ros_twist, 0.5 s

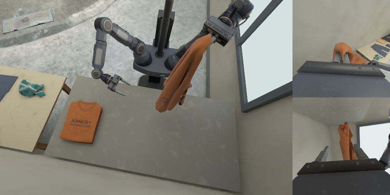R 477 -201 1154, 23 93 -30, -97 24 0, 80. L 489 134 1656, 78 -57 -24, -59 -81 0, 4. Base. Camera 893 -28 2069, -38 -2 -92, -16 99 4

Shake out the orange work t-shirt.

right_twist: {linear: {x: 0.000, y: 0.000, z: 0.000}, angular: {x: 0.00, y: 0.00, z: 0.00}}
right_gripper: {position: 0.080}
left_twist: {linear: {x: 0.000, y: 0.000, z: 0.000}, angular: {x: 0.00, y: 0.00, z: 0.00}}
left_gripper: {position: 0.000}
cmd_vel: {linear: {x: 0.000, y: 0.000}, angular: {z: 0.000}}
